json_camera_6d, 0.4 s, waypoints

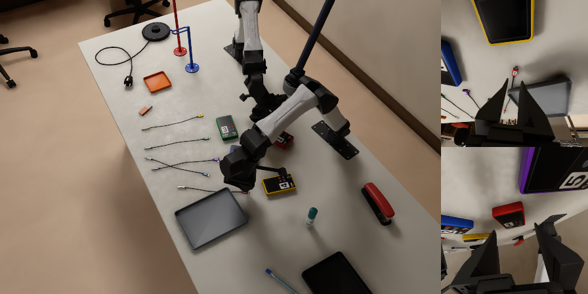R 187 -97 1462, 54 76 36, 63 -65 42, 75. L 89 138 1312, -24 55 80, -10 81 -58, 24. Camera 1178, -1 -60 -80
{"right": {"position": [0.187, -0.097, 1.462], "rotation": [-0.555, 0.001, 0.832, 0.631, -0.651, 0.422], "gripper": 0.075}, "left": {"position": [0.089, 0.138, 1.312], "rotation": [0.965, 0.223, 0.140, -0.102, 0.807, -0.581], "gripper": 0.024}}

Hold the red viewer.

{"right": {"position": [0.187, -0.091, 1.470], "rotation": [-0.557, 0.003, 0.831, 0.627, -0.654, 0.423], "gripper": 0.075}, "left": {"position": [0.089, 0.138, 1.312], "rotation": [0.965, 0.224, 0.139, -0.103, 0.807, -0.581], "gripper": 0.024}}
